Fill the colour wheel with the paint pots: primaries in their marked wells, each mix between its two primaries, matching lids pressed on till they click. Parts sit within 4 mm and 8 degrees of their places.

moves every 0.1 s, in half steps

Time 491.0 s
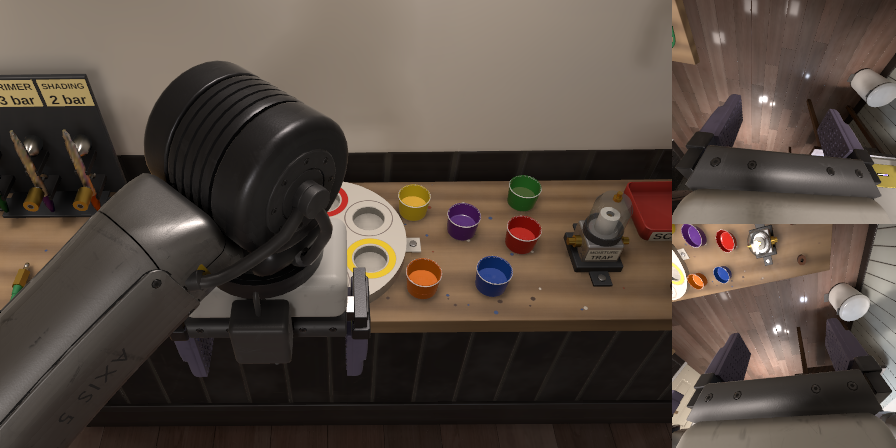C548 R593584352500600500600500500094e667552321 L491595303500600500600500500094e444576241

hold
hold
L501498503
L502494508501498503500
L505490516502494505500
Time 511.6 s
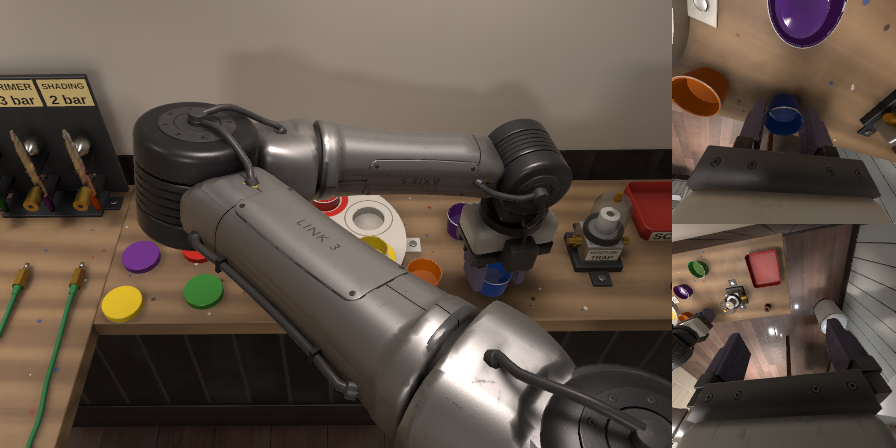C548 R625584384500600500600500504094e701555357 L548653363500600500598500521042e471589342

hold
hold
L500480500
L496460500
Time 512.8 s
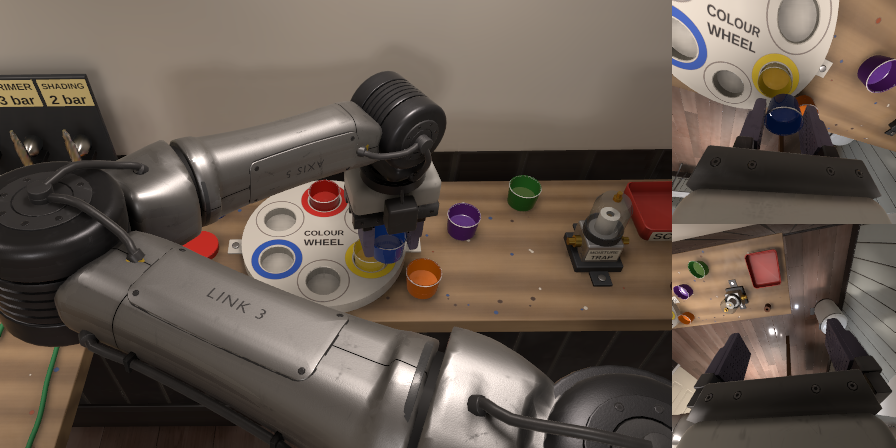C548 R625584384500600500600500504094e701555357 L515641367501600500598499521042e452583316

L384500513
L384502513
L388508513
L398516512
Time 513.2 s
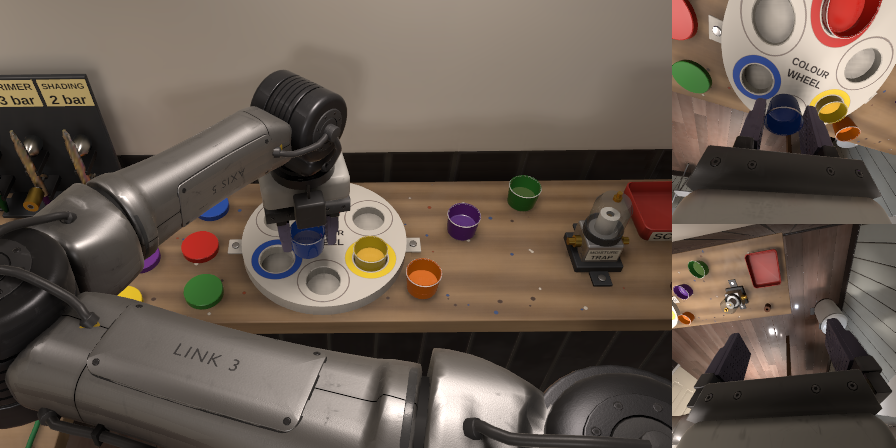C548 R625584384500600500600500504094e701555357 L488642370500600500598500521042e447584302

L428526510
L460530504
L486522500
hold
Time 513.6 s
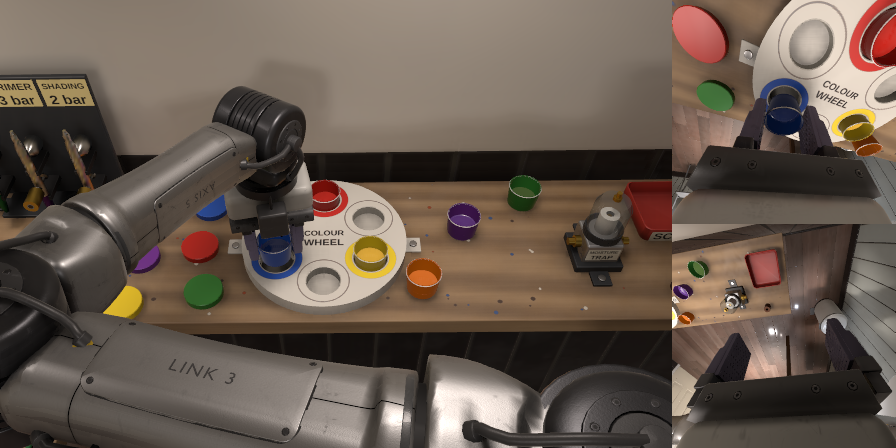C548 R626584384500600500600500504094e701555357 L481647370500600500598500521042e446585298

hold
hold
hold
hold
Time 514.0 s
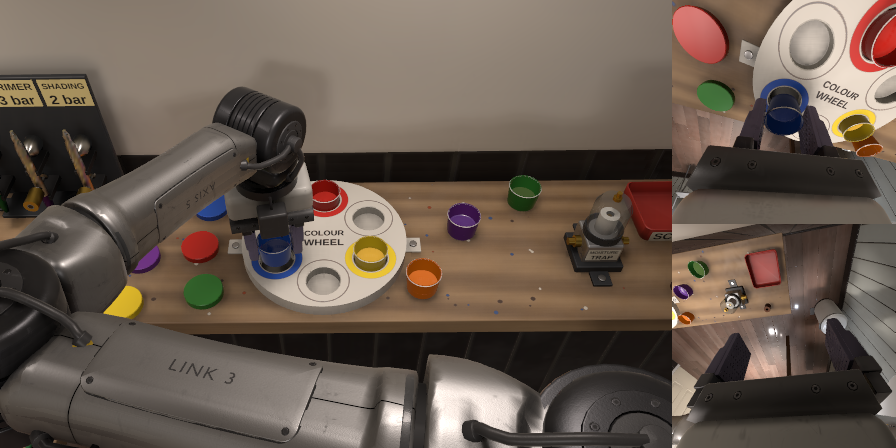C548 R625584384500600500600500504094e701555357 L481647370500600500598500521042e446585298

hold
hold
L501512503
L501524503
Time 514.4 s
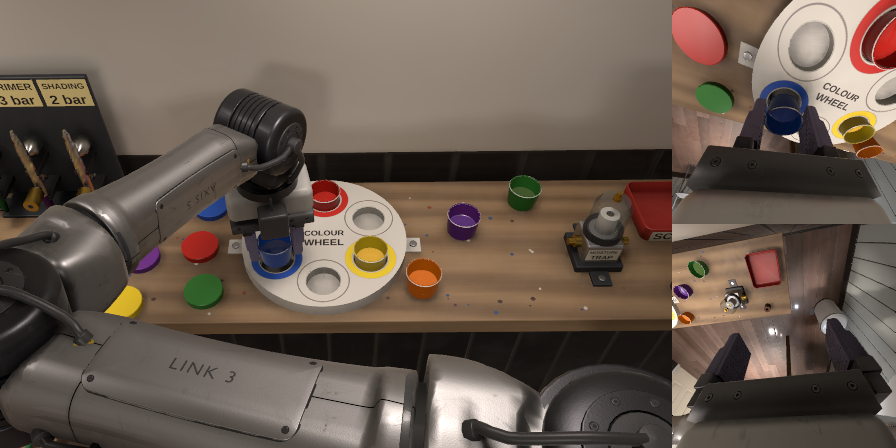C548 R625584384500600500600500504094e701555357 L481648371500600500598500521042e446585299

L500528500
L500522500500500500510
L500512500
hold
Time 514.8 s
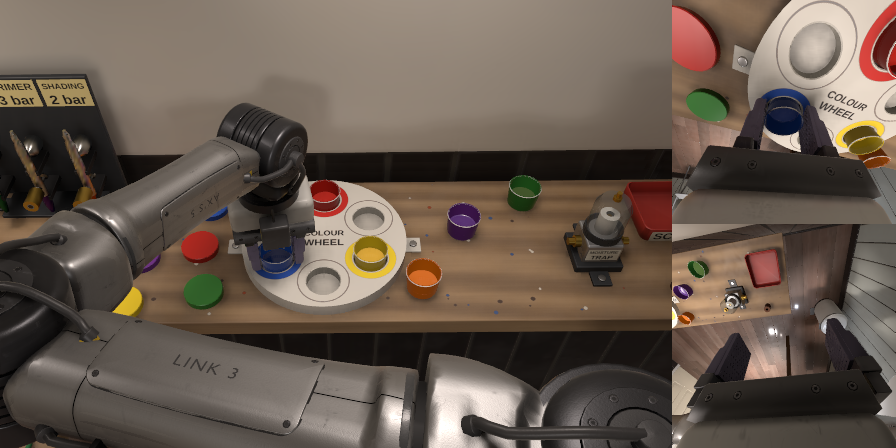C548 R625584384500600500600500504094e701555357 L481652371500600500598500521044e446586300

L500500500
hold
hold
hold
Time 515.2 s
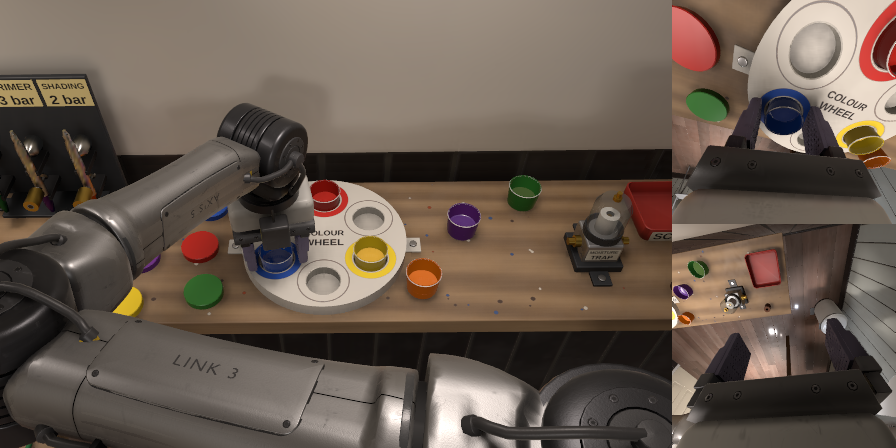C548 R625584384500600500600500504094e701555357 L481652371500600500598500521052e446586299

hold
hold
hold
hold
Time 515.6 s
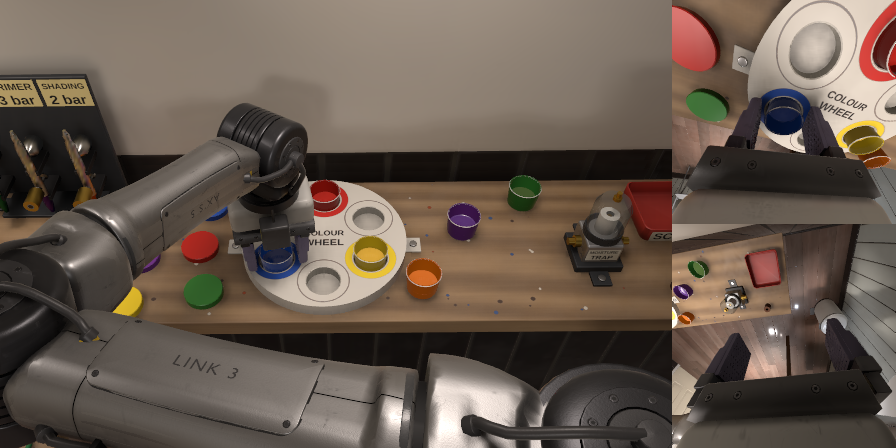C548 R625584384500600500600500504094e701555357 L481652371500600500598500521052e446586299

L500498500500498500504
L500482500500492500500
L504466500500486500500
L524460496500482500500e499486502
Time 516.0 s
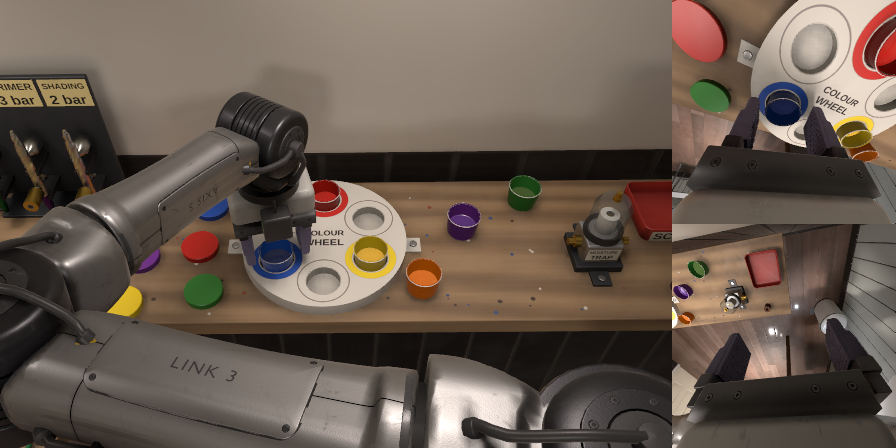C548 R625584384500600500600500504094e701555357 L481648371500600500596500527056e446586299

L549468490500478500500e502488513
L579480486500476500500e506492528
L603490482500476500500e512498541
L614496479498476499500e517498555
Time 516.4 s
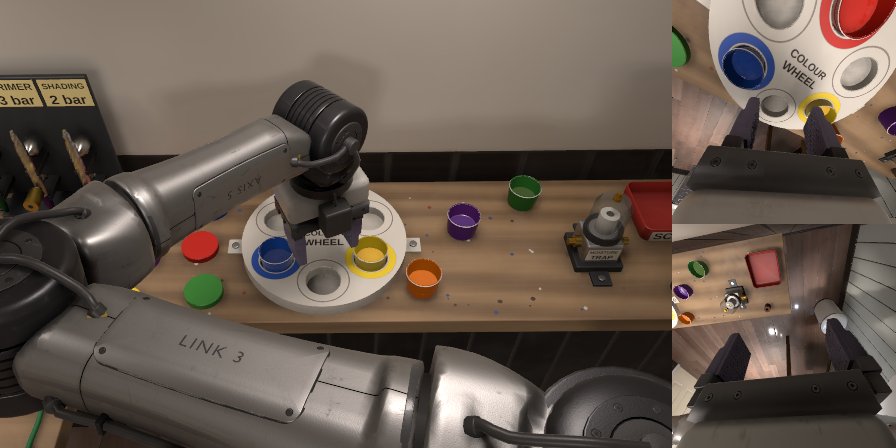C548 R625584384500600500600500504094e701555357 L499644367499600500590500543056e447584304

L614500479498474499500e522498563
L611502480501474498500e528498569
L606504481501476498500
L583506483500480500500
